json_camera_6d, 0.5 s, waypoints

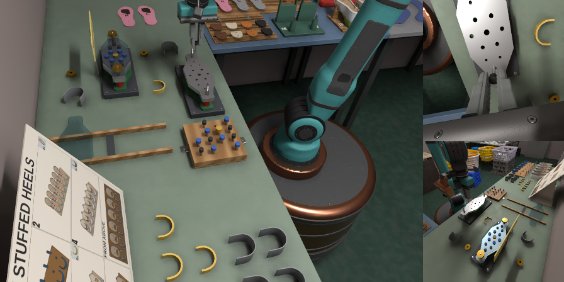R -48 -313 1116, -7 70 71, -96 14 -23, 11. Camera 1512, 7 -69 -72
{"arm": {"position": [-0.048, -0.313, 1.116], "rotation": [0.262, 0.700, -0.664, -0.963, 0.143, -0.230], "gripper": 0.011}}

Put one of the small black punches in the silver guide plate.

{"arm": {"position": [-0.055, -0.311, 1.151], "rotation": [0.261, 0.709, -0.655, -0.963, 0.144, -0.228], "gripper": 0.008}}
